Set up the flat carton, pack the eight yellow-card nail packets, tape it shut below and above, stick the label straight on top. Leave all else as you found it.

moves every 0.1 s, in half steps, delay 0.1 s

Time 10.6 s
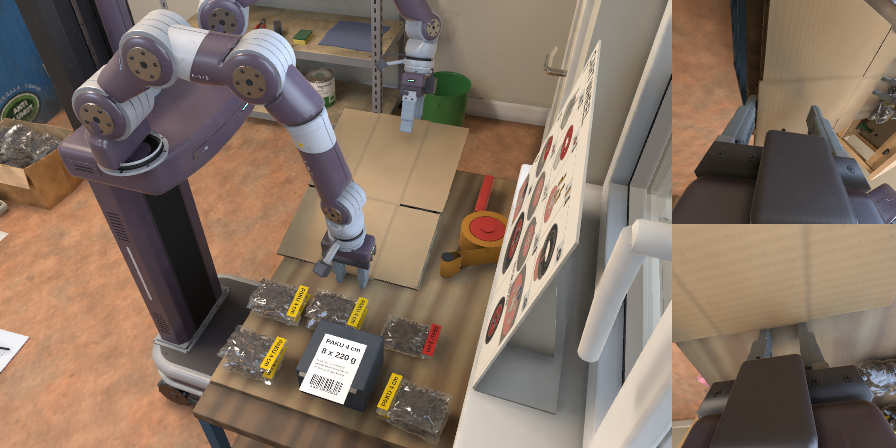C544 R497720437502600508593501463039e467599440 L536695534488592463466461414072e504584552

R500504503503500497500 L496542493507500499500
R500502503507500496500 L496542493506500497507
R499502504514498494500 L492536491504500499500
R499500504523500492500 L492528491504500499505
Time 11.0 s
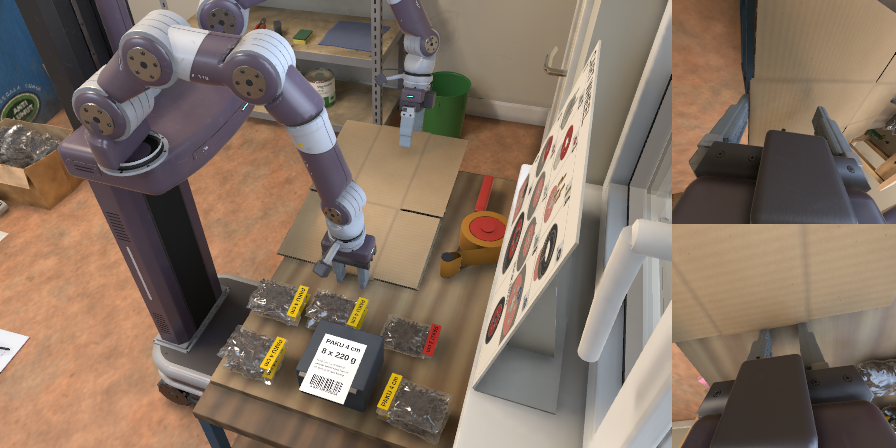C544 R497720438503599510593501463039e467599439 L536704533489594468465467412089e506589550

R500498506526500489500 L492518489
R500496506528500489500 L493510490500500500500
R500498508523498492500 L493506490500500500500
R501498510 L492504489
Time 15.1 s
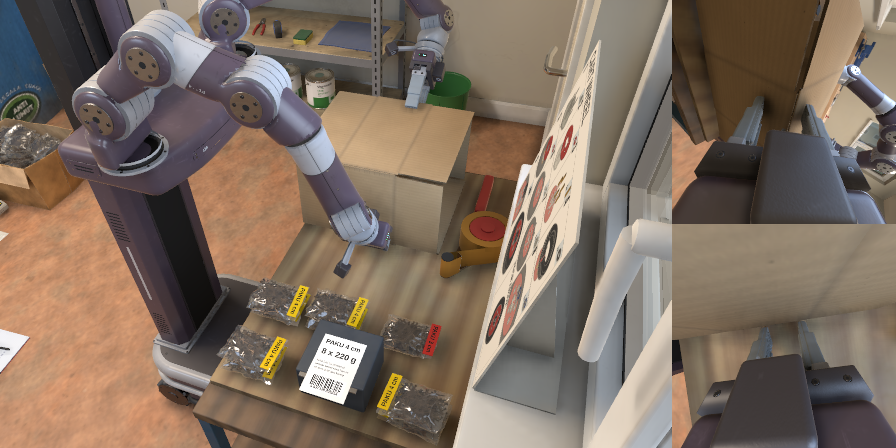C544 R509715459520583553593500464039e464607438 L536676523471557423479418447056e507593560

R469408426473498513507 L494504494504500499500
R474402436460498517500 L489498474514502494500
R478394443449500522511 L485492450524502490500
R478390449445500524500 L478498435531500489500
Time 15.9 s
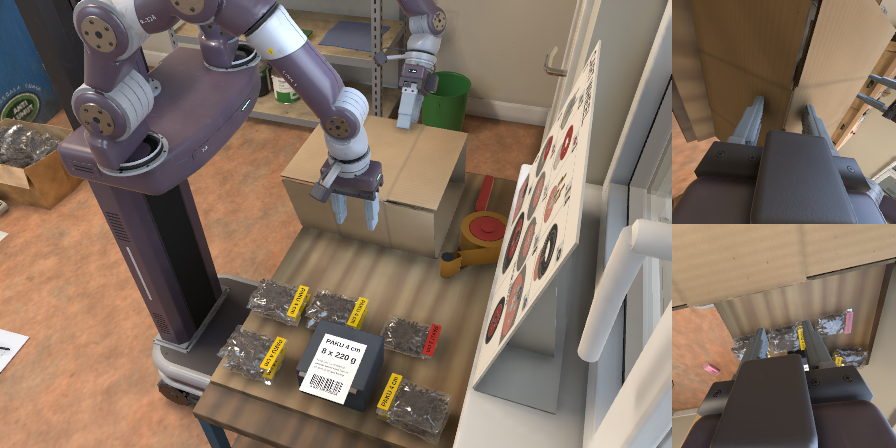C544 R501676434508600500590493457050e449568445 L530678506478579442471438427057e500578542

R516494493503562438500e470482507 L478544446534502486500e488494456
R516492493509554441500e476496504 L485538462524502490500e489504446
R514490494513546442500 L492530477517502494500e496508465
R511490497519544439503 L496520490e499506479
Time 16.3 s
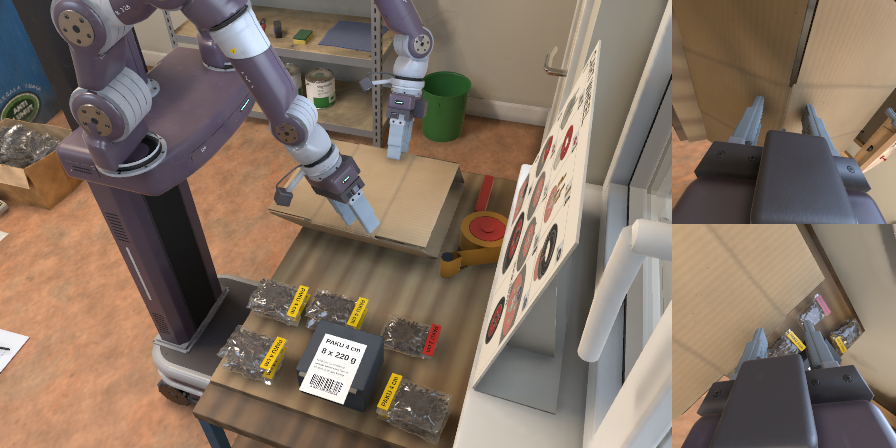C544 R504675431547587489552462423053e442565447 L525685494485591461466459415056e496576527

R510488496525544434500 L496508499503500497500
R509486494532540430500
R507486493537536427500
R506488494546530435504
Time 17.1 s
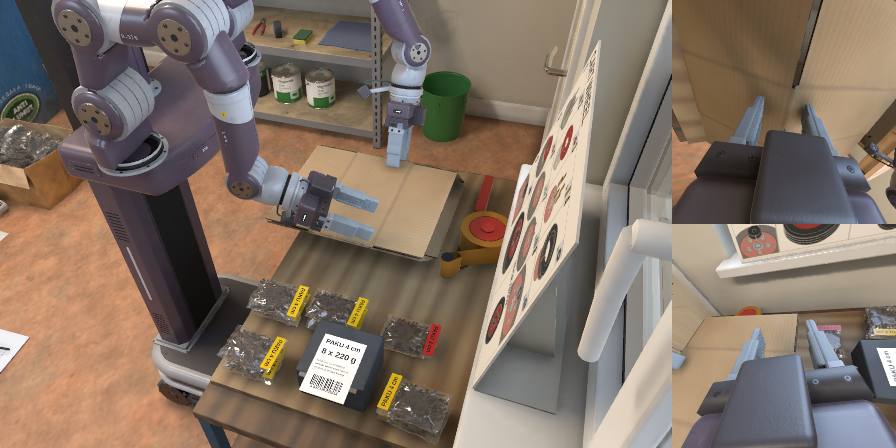C544 R508671430593535488483510402060e444583440 L524687492487592464466462414055e496576525

R497498511576454498500 L514462540479500510500
R494496511573448506500 L526444564466500514500
R493496513568444512500 L531448579462500515500
R491508523559448517500 L532460584460500517500
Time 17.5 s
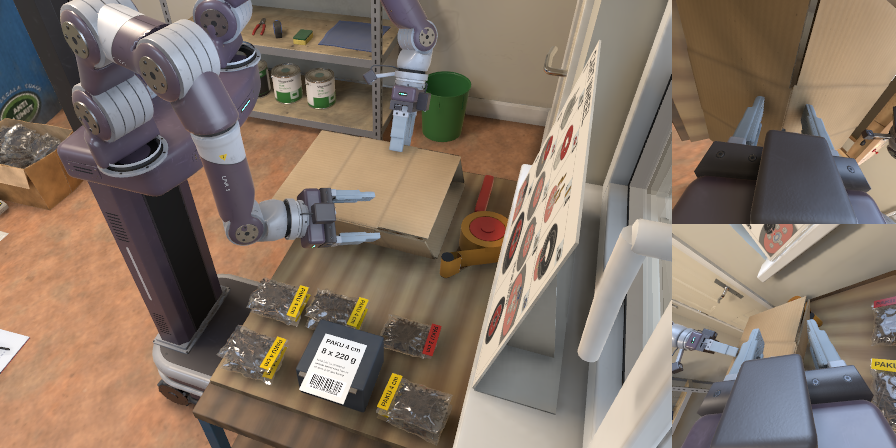C544 R509670432590526534511563423063e443588422 L527680499482586452468449420055e498575535

R495528538548456523500 L533472585457500517500
R501538552538464524500 L535484589460500517500
R502540559535468524500 L536494594467500512500
R501538558535468524500 L525498574477500508500
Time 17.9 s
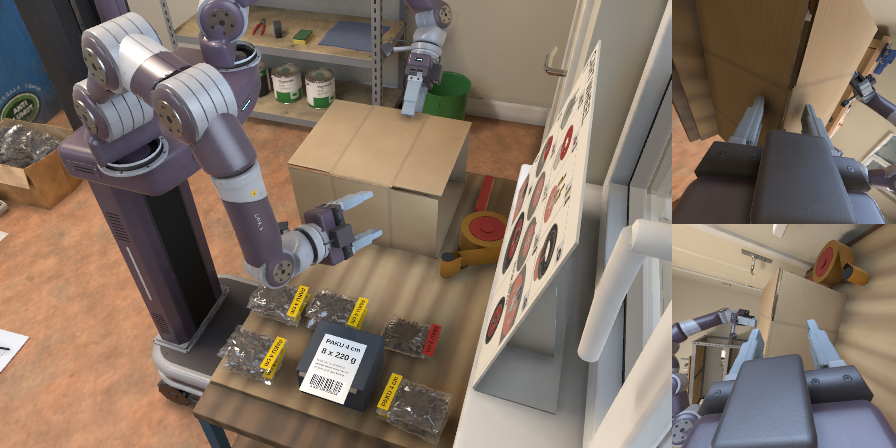C544 R508675440570518569518589458063e450599414 L534674517473566430476425439055e504585553

R501538555535468524500 L511498537
R501538552535468524500
R502536551535470524500
R500528540528478520500
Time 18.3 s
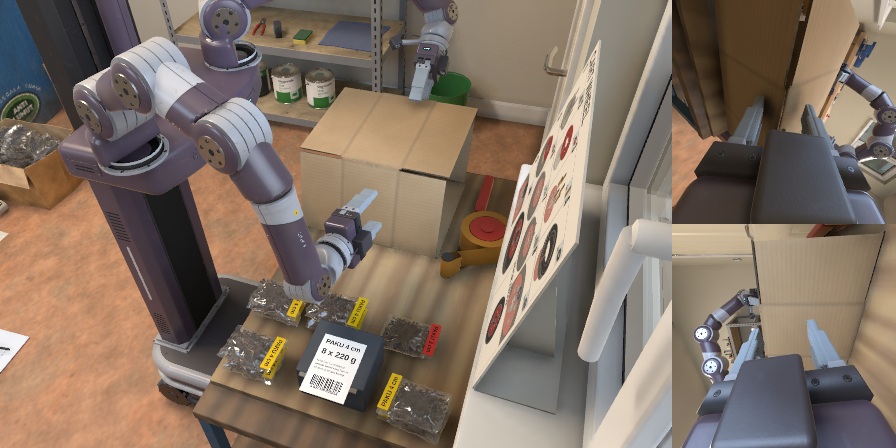C544 R509683452547508588507599487063e459615416 L538674527470558424478418447055e507593561

R498512521513490510500
L496498501
hold
hold
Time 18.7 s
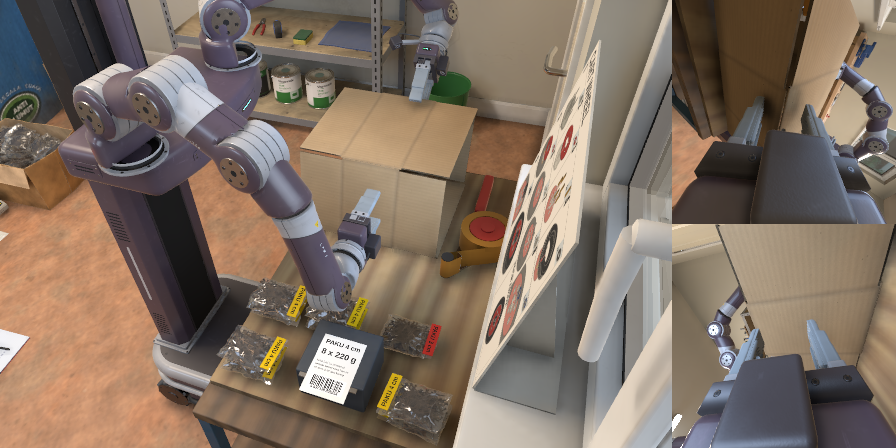C544 R509687458537501593499600500063e462624418 L538674527470558424479418447055e507593561

hold
R499500499 L499498499
R497500497 L500498497
hold
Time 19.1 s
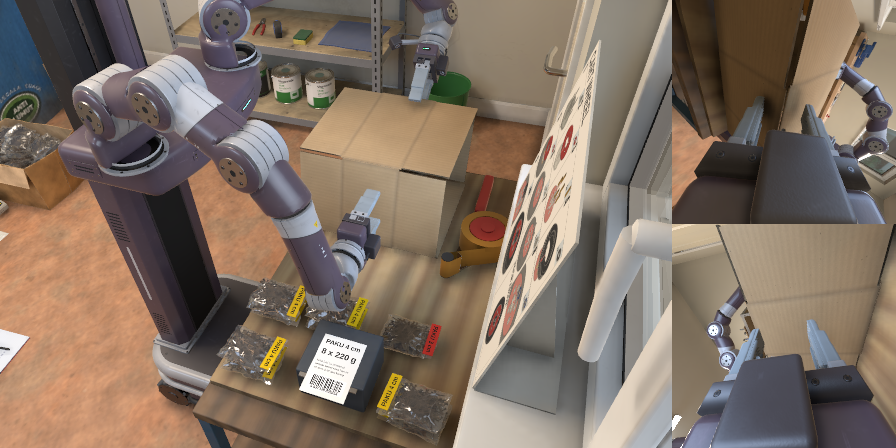C544 R509687457538501593499600499063e462624418 L538674527470558424479418447055e507593561

hold
hold
R485484467484500507500
R471468433467500512500 L496500493
R462460419460500514500 L486500469500502500500
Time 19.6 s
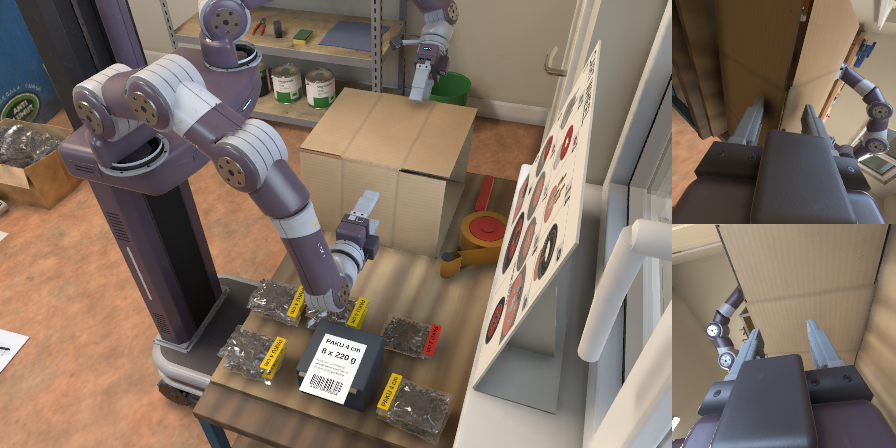C544 R508686455538506592497600495063e461621417 L538674527470558424479418447055e507593561

R462460419459500515500 L476502442504502499500
R464460418459500515500 L472504429516502493500
R468462422462500515500 L471504430526502489500
R479476450476500510500 L469508435531500486500
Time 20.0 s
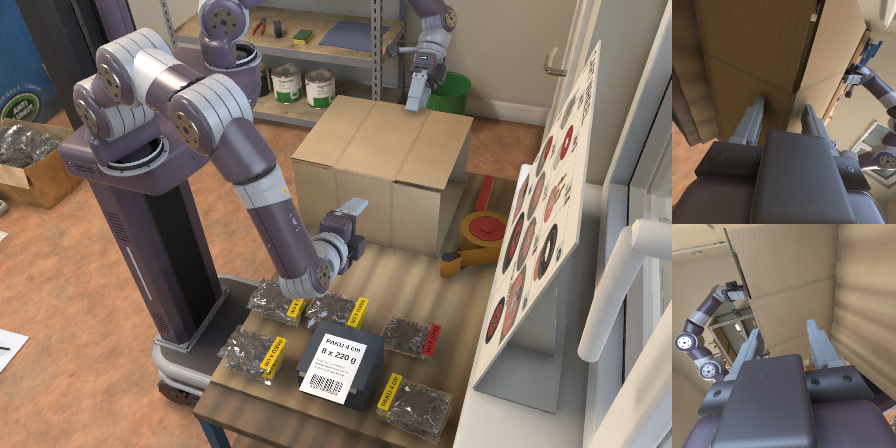C544 R501678438536536586486593466063e452598411 L535675516471562427476421443055e506588554

R490490482 L472514438533500485500
L474522439534500486500
L475526440533500488500
L472532443531500486500
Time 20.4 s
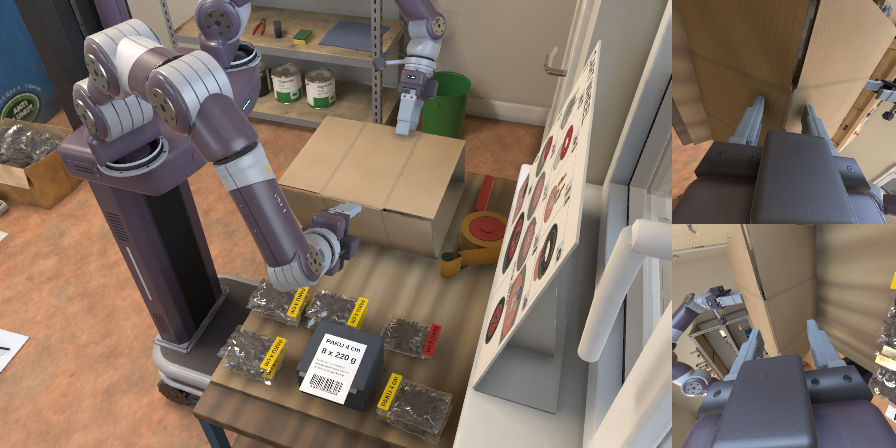C544 R498675431535547581482589457063e449592411 L529679502478580444469440426055e500578539

L474534447528500486500
L479530459521500490500
L486524472514500494500
L494514486507500496500
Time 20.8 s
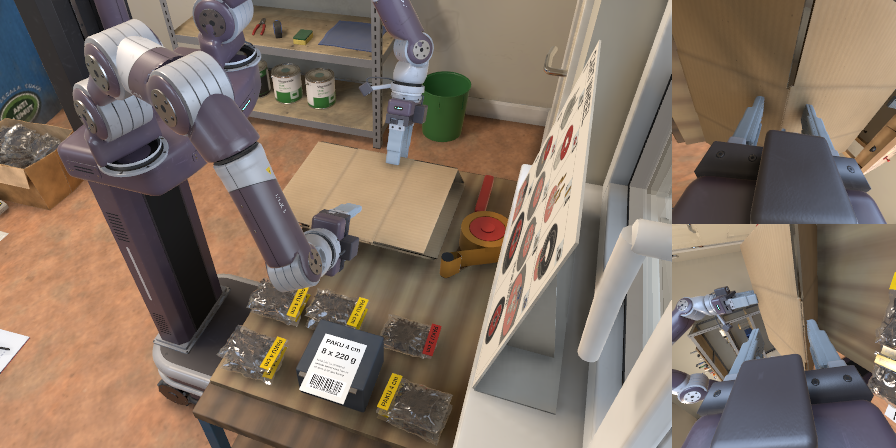C544 R498675431534546582482589457063e449592411 L524686491485592463465460415055e496576525

L500500500500500500500
L499500501500500500500
L499500501
hold
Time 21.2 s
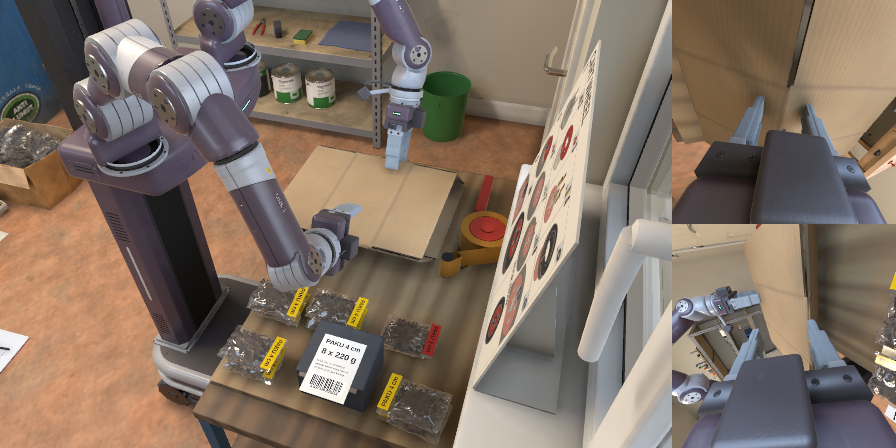C544 R498675431534547582482589457063e449592411 L524687490486592464465462415055e495576524

hold
hold
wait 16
L500494506497500500500
L510472530484500507500
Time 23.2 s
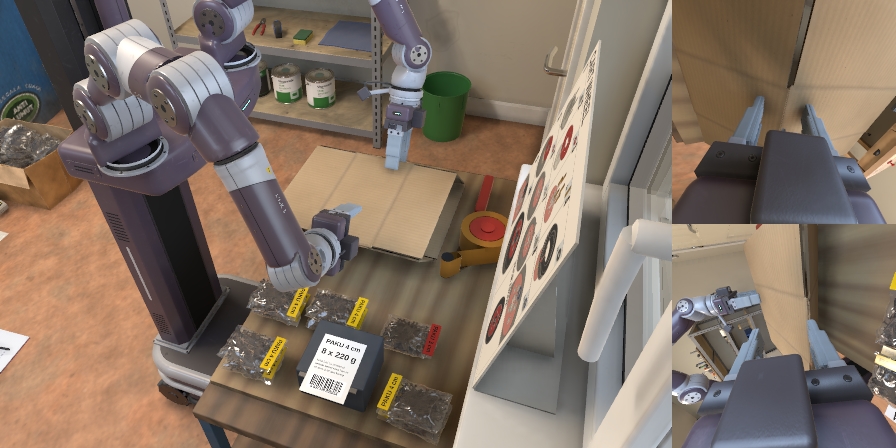C544 R498675431534546582482589457063e449592411 L524687490486592464465461415055e495576524

R500500506501500499500 L521448558470498513500
R507508527511500494500 L529446575462498515500
R517518548524500490500 L530456582457500517500
R521524555530500490500 L533470585457500517500
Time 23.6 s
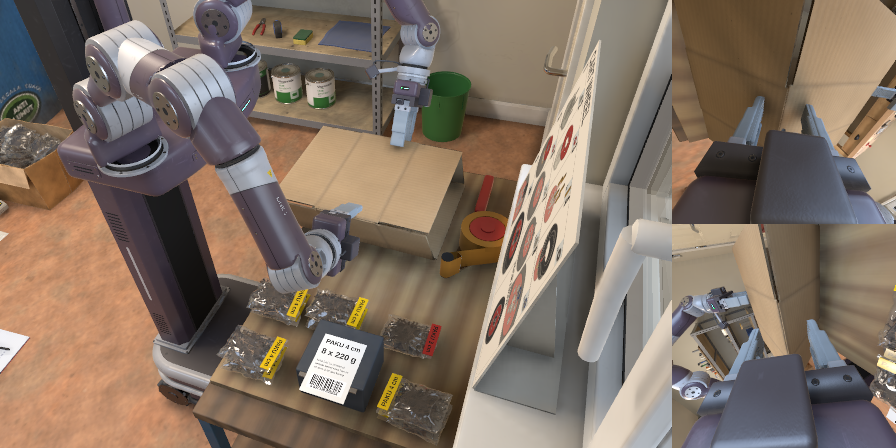C544 R499676433535543583484590460063e450594411 L527678500480583448469444423055e498576537

R522526554531500489500 L533482588457500517500
R521526555530500487500 L533494591466500514500
R518524555530500487500 L530502588479500510500
R518524555531500486500 L517504557490500504500
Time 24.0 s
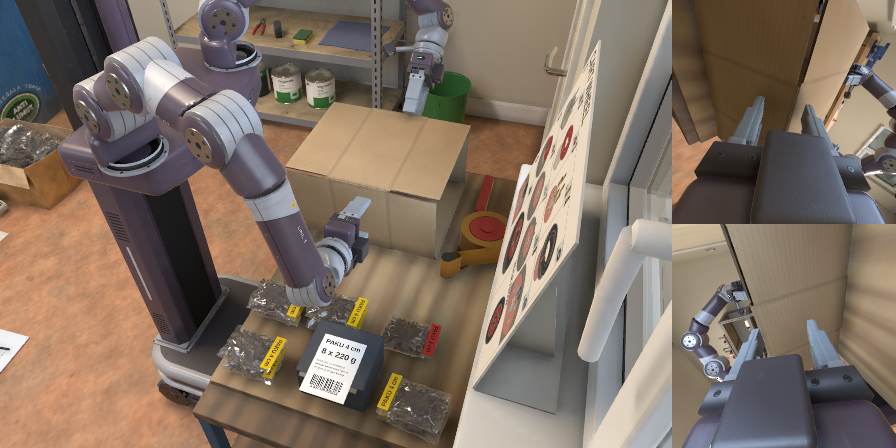C544 R504682445537521591491598481063e457609412 L535674519471562427477421443055e505588556

R517522548530500487500
R508514528518500493500
L497498497500500500500
hold
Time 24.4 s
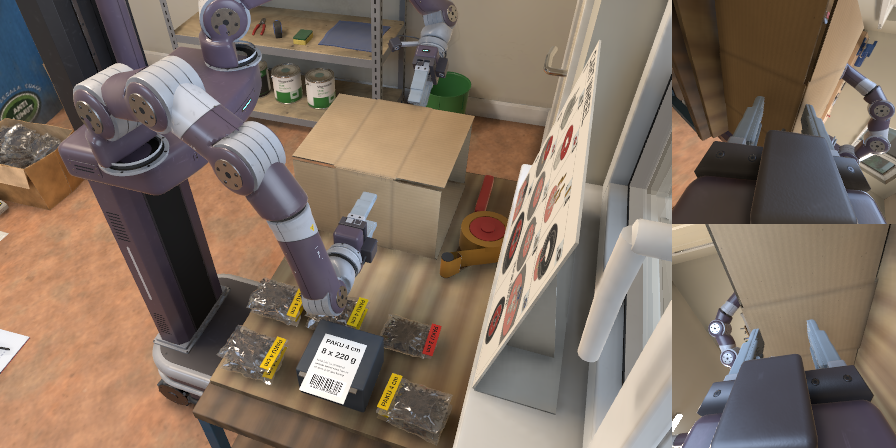C544 R508687455537500593499600500063e461624416 L537675526470558424478418447055e507593561

hold
hold
hold
R500498500
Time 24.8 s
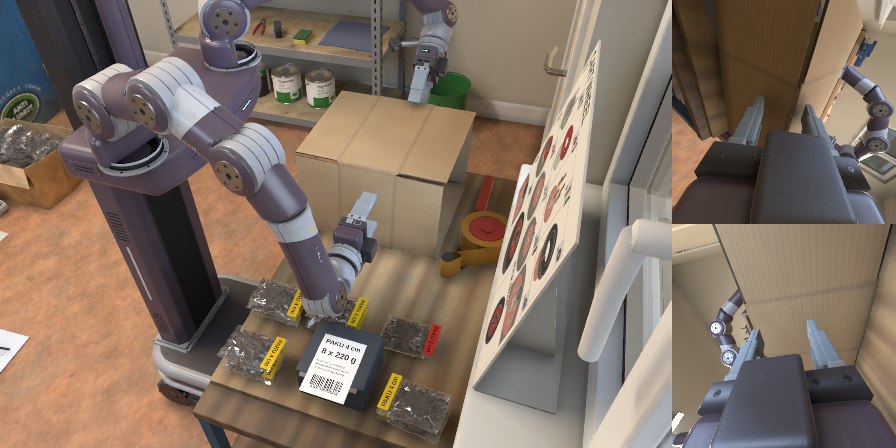C544 R508687455538500593499600500063e461624416 L537675526470557424478418447055e507594561

L499496501
hold
hold
hold
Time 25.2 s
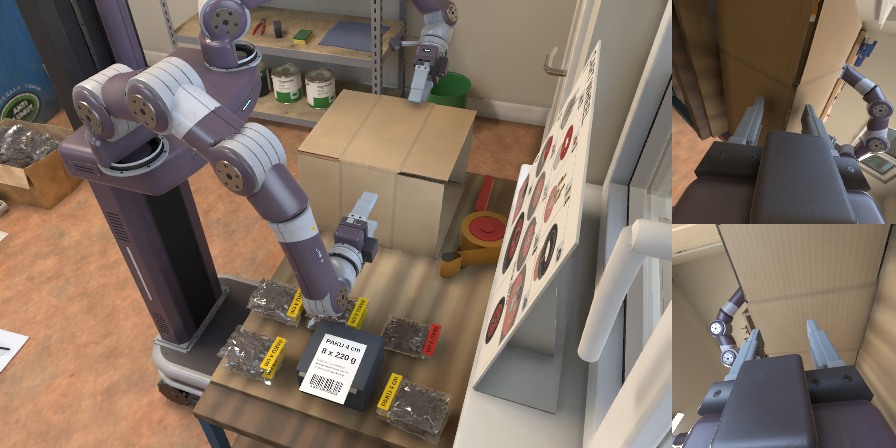C544 R508687455538500593499600500063e461624416 L538675526470557424478418447055e507593561

hold
R481476455476502510500
R463454408450502518500 L496498493
R450444386440502522500 L486498469
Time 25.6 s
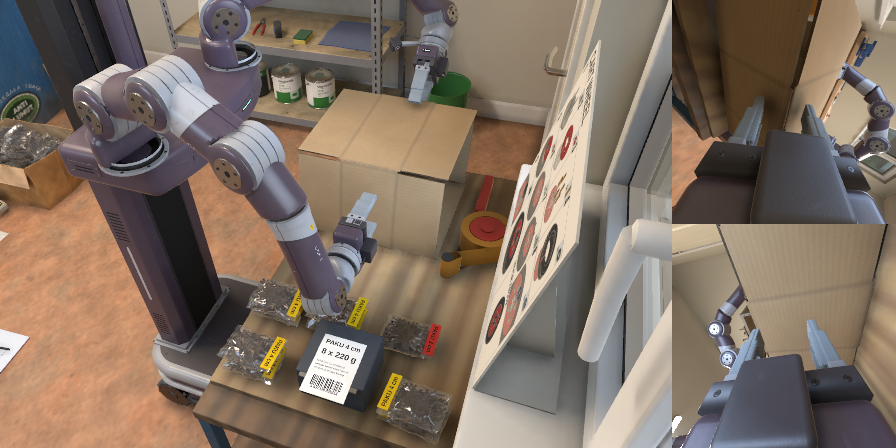C544 R507685452538507592496600494063e460619415 L538675526470557424478418447055e507594561

R453448392443502522500 L479498442504502499500
R469466429463500514500 L476502431516502493500
R487488473486498506500 L472504432526500489500
L471510436531500486500
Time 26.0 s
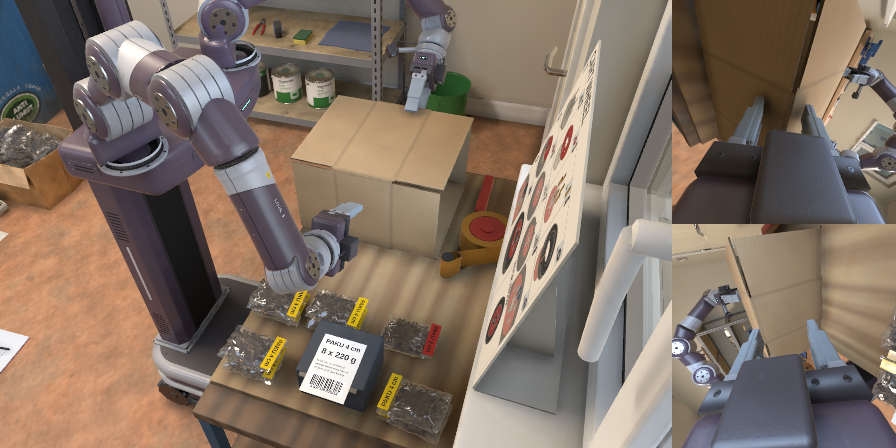C544 R498675431536545582483589459063e449592410 L534675516471562427476421443055e506589554

L472514438533500488500
L471520439533500488500
L471526442533502485500
L472532443533502485500
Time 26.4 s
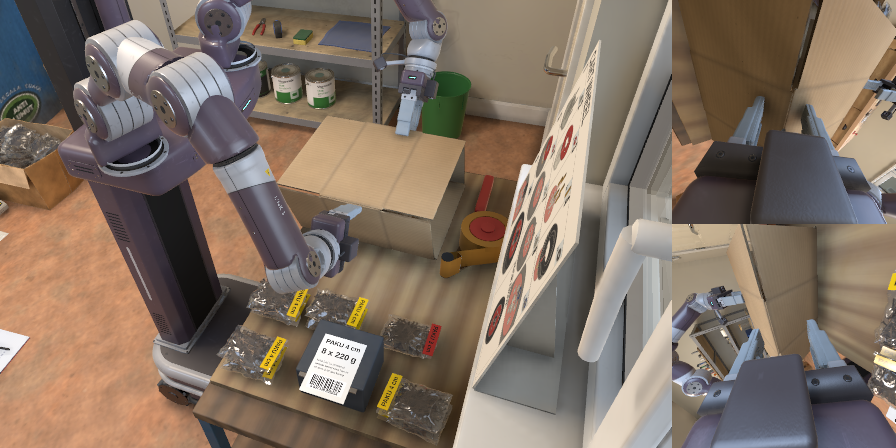C544 R498675431535546582483589458063e449592410 L529679502477580444470440426055e500578539

L476534447530500487500
L481530460521500490500
L487520476511500494500
L493510490
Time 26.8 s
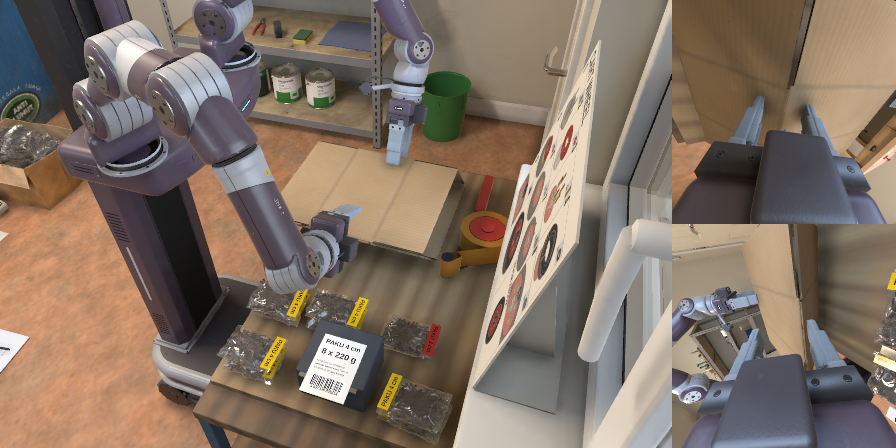C544 R498675430535546582483589458063e449592410 L524686491485592463464460416055e495576525

L497502497501500499500
hold
R500498500 L497504500
hold
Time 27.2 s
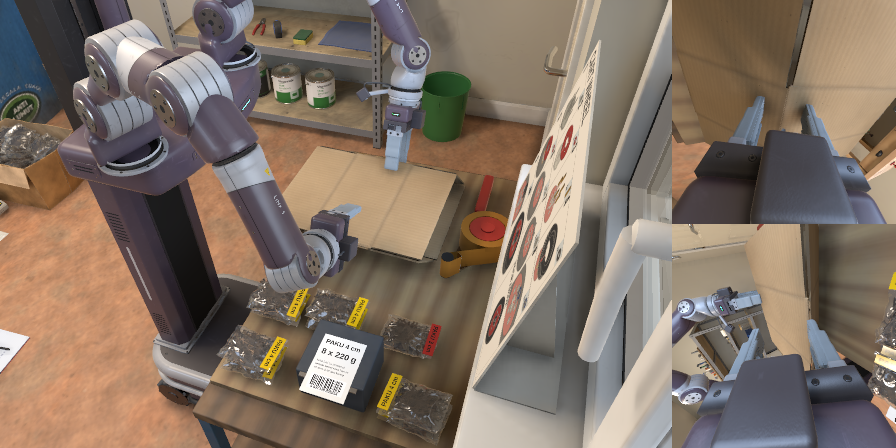C544 R498675431535546582483589458063e449592410 L523687490486593465464462415055e495576523

hold
hold
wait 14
L499498504496500501500
L508476526484500507500
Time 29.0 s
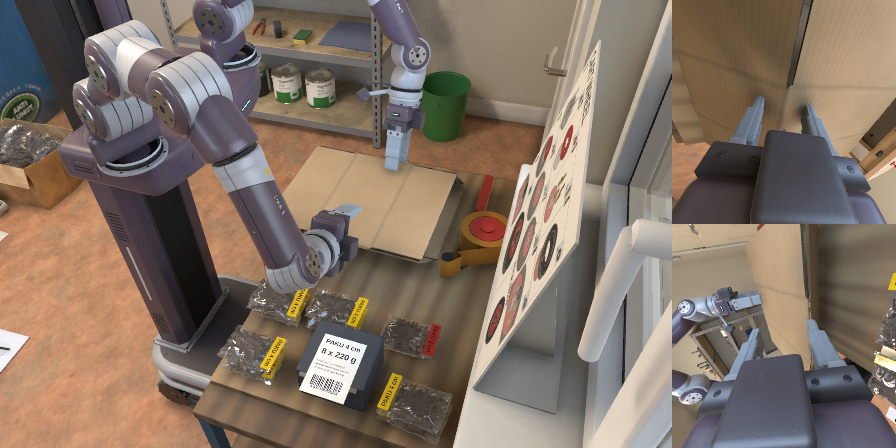C544 R498675431535546582483589458063e449592410 L523687490486592465464462415055e495576523

R500500506 L521450552472498514500
R507508527511500494500 L529444572463498517500
R515520550524500490500 L532454581460500517500
R522526557530500487500 L533468582457500517500
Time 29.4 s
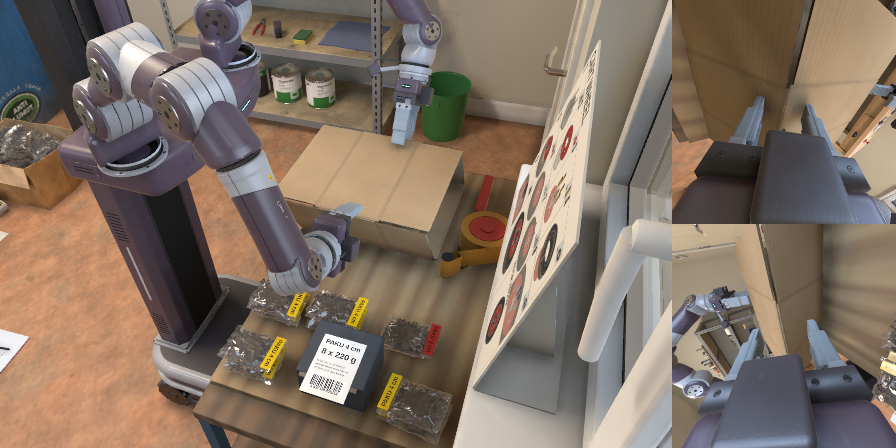C544 R500677434536540584485592463063e450594410 L528678501478581446469442425055e498576535

R521526555531502489500 L536478582457500517500
R518526555531502489500 L536490585466500514500
R518524555530500487500 L532498584474500511500
R518524555530500487500 L518500555484500507500
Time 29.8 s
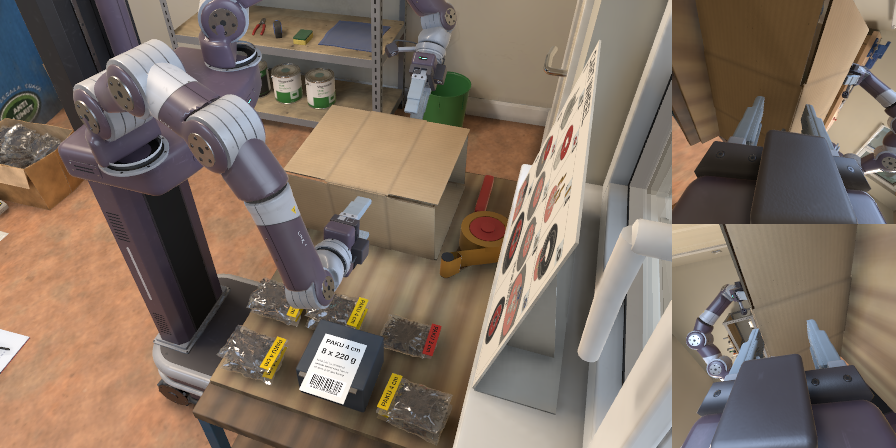C544 R505683446539517591492599485063e456609411 L536674519470561427476421443055e505587553

R517524551528502489500
R507514530520502492500
R500504508
L497496500
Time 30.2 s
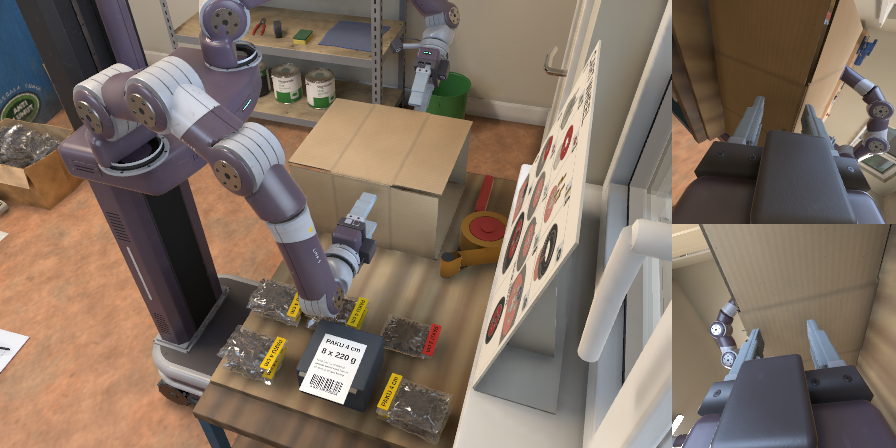C544 R508687454540499592499600501063e461624416 L538675523469557424478418447055e507593559

hold
hold
hold
hold
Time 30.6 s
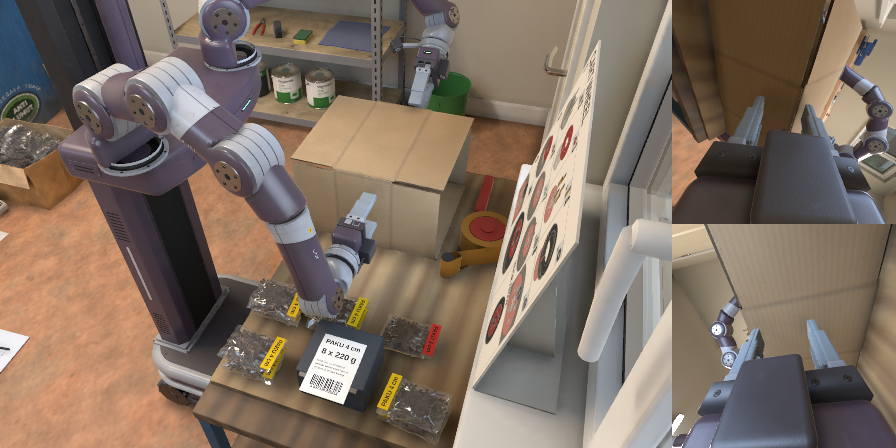C544 R508687455540499592499600501063e461624416 L538675523469557424478418447055e507593559

R504498513 L493500490477500508500
R508498526 L490502482456500518500
R512500533 L492504480446500522500
R511498531 L490500482448500521500
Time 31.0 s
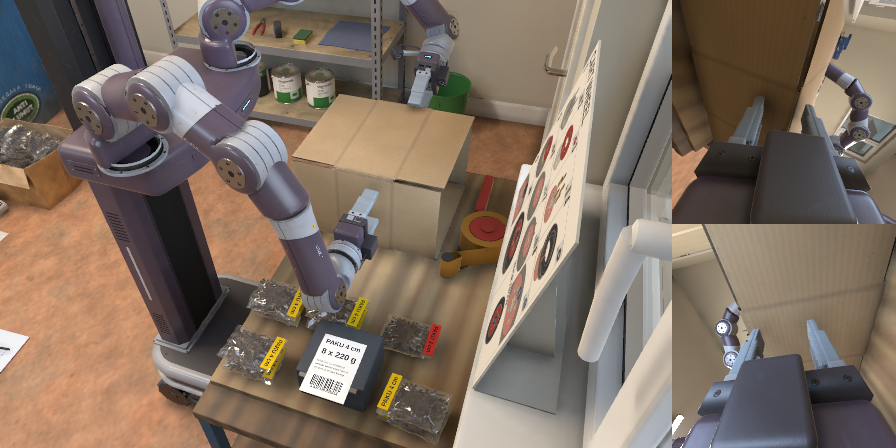C544 R509687458540499592499600501063e462624418 L537675521465538415485408465055e509601561

R506486517 L492488489466498514500
R499472507 L490474490
R499460507499500496500 L489460489494500497500
R497454508496500490500 L485452490493500490500
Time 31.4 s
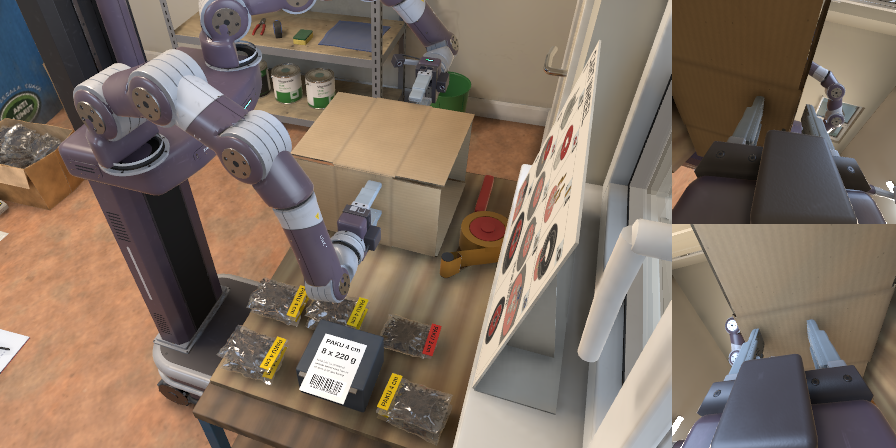C544 R510683460540499592499600501063e463621420 L536672520463519409492402483055e511613563

R491444508489500474500 L473444496486500477500
R484436507482500459500 L460438497479500462500
R477438503478500449500 L451442493475502452500
R473446498475498446500 L445452487474502447500
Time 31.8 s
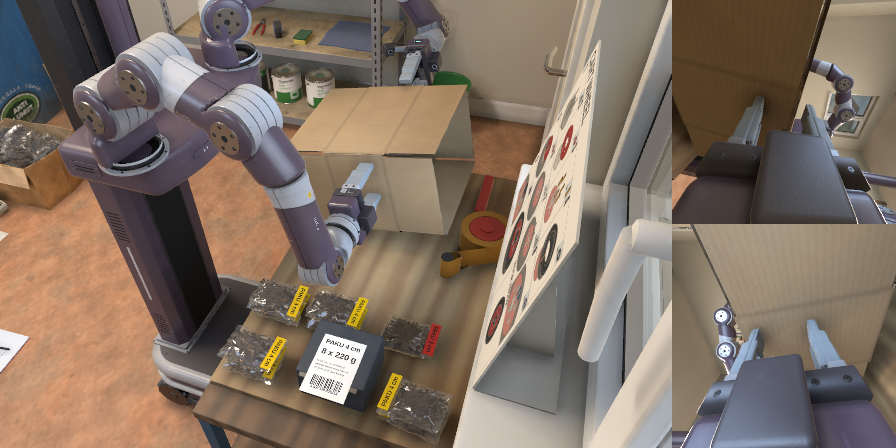C544 R508671460540499592522597492063e461610420 L531660521468518407470405492055e508599564

R472456491475498443500 L442464484474502445500
R469464488475498440500 L439474481472502443500
R466472486475500440500 L439486478472504443500
R468480484475500440500 L441496474472504443500
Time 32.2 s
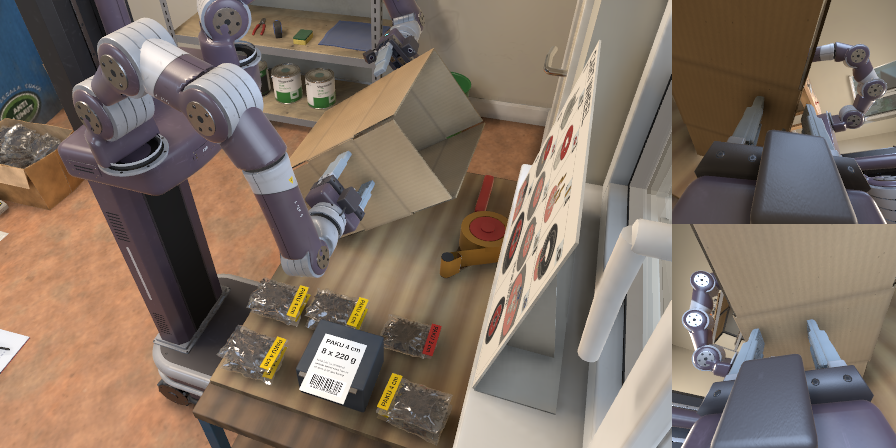C544 R501663457538499592560576476063e456601419 L520654519475514404433426507055e502588566

R468492481478498443500 L442510473474504445500
R468504481479498448500 L446522471476504450500
R468516484481500452500 L451534473478506452500
R469524486482500453500 L452542474479506453500
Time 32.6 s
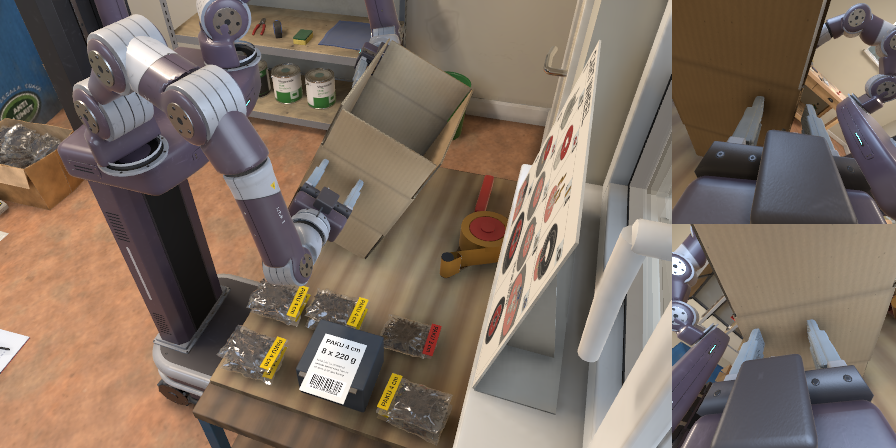C544 R494662451537500593585541467063e451599415 L510657515478507403410460517055e501588566

R472530488483500457500 L455548477482504459500
R476532493486500463500 L462546478485504465500
R483528497489500472500 L470538481489504474500
R489522503493500482500 L479530484494504483500
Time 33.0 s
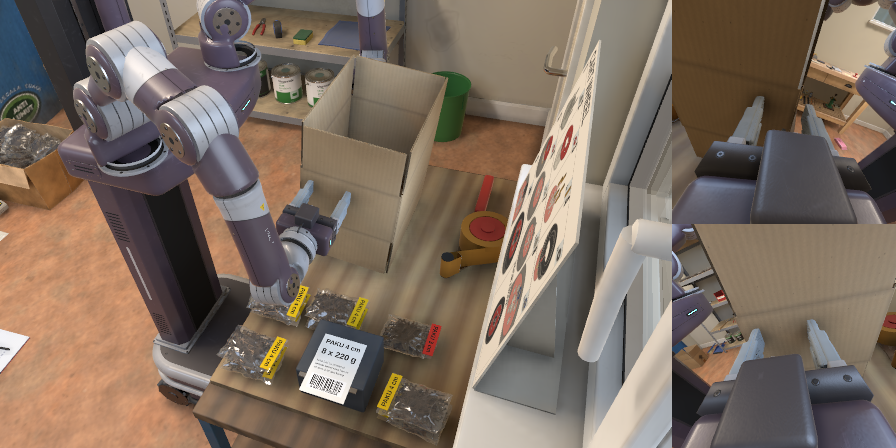C544 R488669448536500593593510464063e448605411 L503667512479501402403491521055e503598566

R493518507497502489500e497522506 L486524489496504490500e516526493
R497514508499502493500 L489518491497504491500e514522494
R500512508499500496500 L490516493e510518493
R500510508500500497500 L492512491500504497500
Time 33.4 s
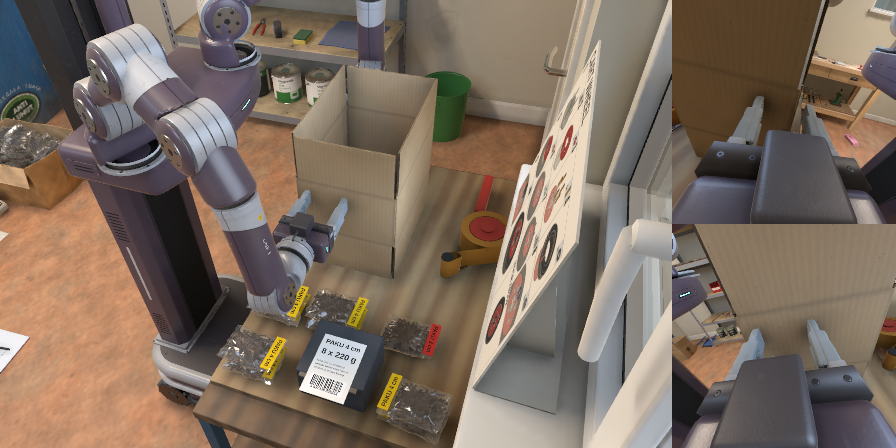C544 R487673447536500593593502464063e447609411 L502672512479500402402499521055e505604567

R500504508500502497500 L493506490
hold
hold
hold
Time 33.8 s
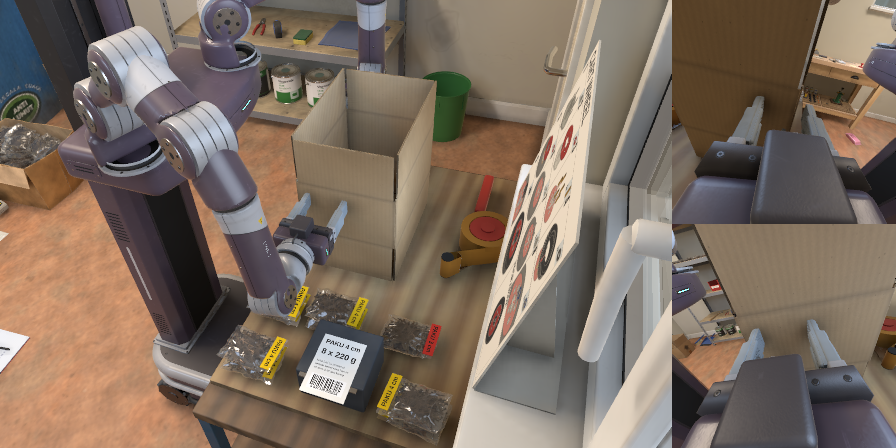C544 R487674447536500593593501464063e447610410 L502674512479500402402500521055e506606567

R494496489500500500500 L504494513501492504500
R493490470497500500500 L515490533504478507500
R509474460487502504500 L532484544507454510500
R530458459477502508500 L545482546511432514503
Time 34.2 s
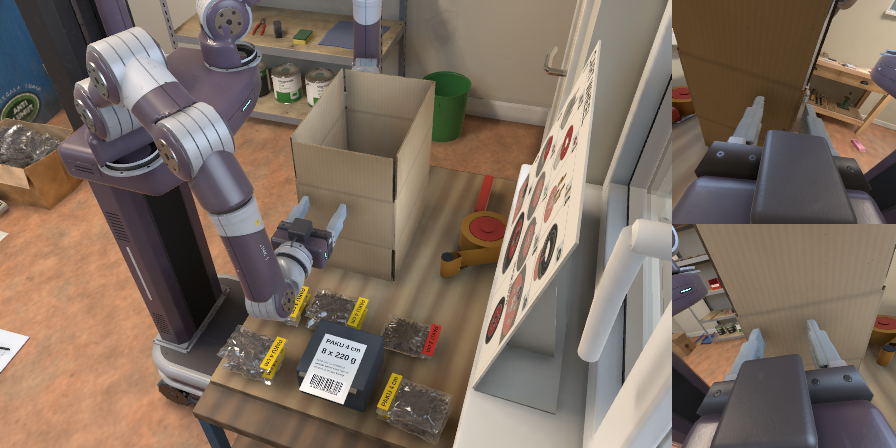C544 R487673443536502593593501464063e446610409 L504672516491502400400496509055e504604571

R543450461473502510500 L563484550513420518500
R546450464472500511500 L580488553514418520503
R546450466472500511500 L592492553514418520500
R543448472476502510477 L589494550513418518504
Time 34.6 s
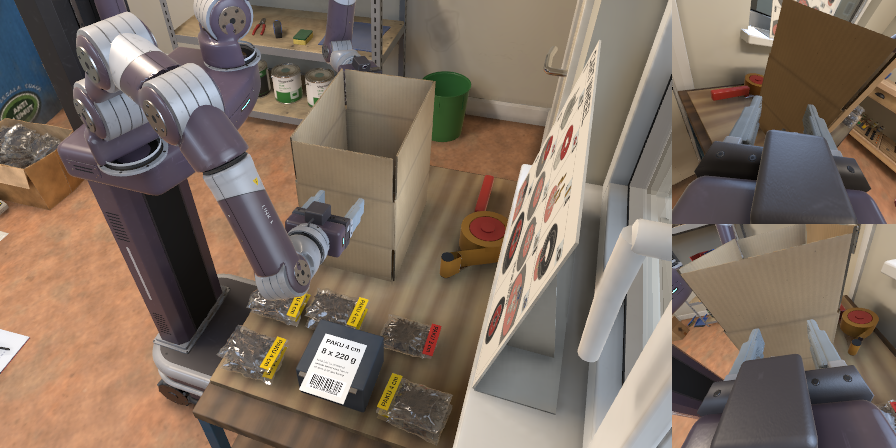C544 R496662435535524591593501464063e445596411 L519669527547513413414485452060e495595580

R530446493486502506500 L561492536515422513500
R517448511493500501500 L530488519518426507505
R506466514 L518478507523428506500
R500488506500500500500 L518464499525432506507
